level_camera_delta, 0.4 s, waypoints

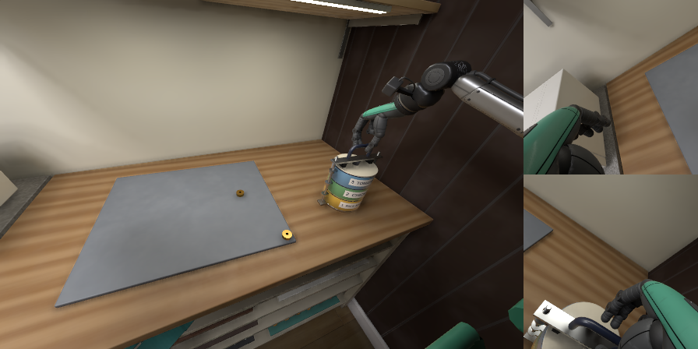R 317 235 492, -2 100 -5, -27 4 96, 26, tips 15 26 124, 24 67 126, 6 67 125, -10 41 64, -22 40 57. L -437 147 116, 0 100 0, 52 0 -85, 96, tips 15 12 123, 21 -106 124, 4 -106 125, -13 -107 122, -28 -104 102. Base. Camera 460, 3 59 81, 100 -5 0

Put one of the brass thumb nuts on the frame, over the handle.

R499494500500500500501t500500500i500500500m500501500r500500503l501500503 L500500500501501500500 B500500500
